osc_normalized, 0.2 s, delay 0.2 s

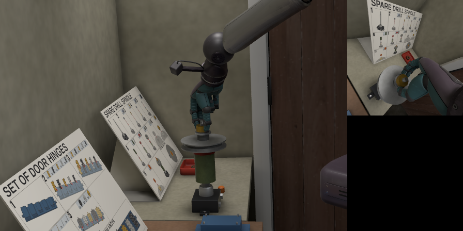R 493 184 226, -2 -1 -100, 93 -36 -2, 35, tips 16 21 124, 23 71 125, 6 72 125, -10 41 58, -22 41 53. Base. Camera -563 1080 559, 78 -59 -21, -61 -79 -7

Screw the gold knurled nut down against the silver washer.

[0.000, 0.003, 0.001, 0.001, -0.001, 0.346, 0.22, 0.000, 0.000, 0.000, 0.000, 0.000, 0.000, 0.000, 0.000, 0.000, 0.000, 0.000, 0.000, 0.000, 0.001, 0.007, 0.000, 0.000, 0.000]
